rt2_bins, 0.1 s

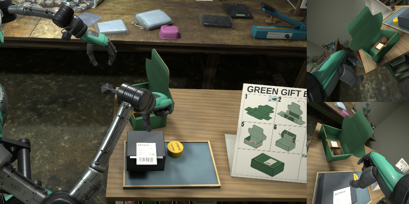R 567 -136 962, 16 1 -99, 73 67 13, 40, tips 16 9 125, 15 84 126, 6 43 74, -10 41 66, -21 39 60. L 476 215 971, 13 -3 -99, -96 25 -13, 40, tips 15 -19 124, 21 -74 125, 4 -74 125, -12 -74 121, -28 -76 109. Base. Camera 288 -811 1639, 28 72 -64, 94 -32 6

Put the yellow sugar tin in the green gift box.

0 142 120 123 132 130 137 149 128 128 128 128 128 128 128 128 128 128 128 128 128 128 128 128 128 128 128 128 128 147 128 128 128 128 128 128 128 128 128 128 128 128 128 128 128 128 128 128
